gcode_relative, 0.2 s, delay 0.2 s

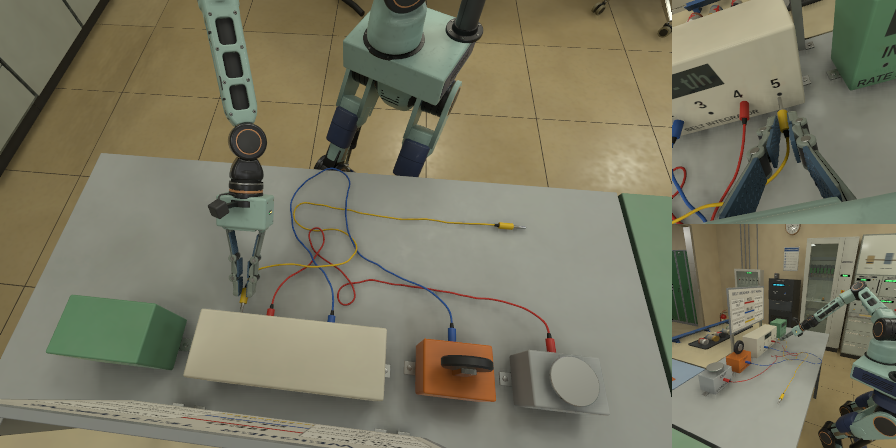R 700 39 59, 71 35 -61, 44 -90 -1, 13. Camera 769 321 754, -36 -26 -90, -54 84 -3

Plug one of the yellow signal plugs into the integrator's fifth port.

G91 G1 X9.8 Y4.4 Z1.0 A0.0 B0.0 C0.0 S0.4
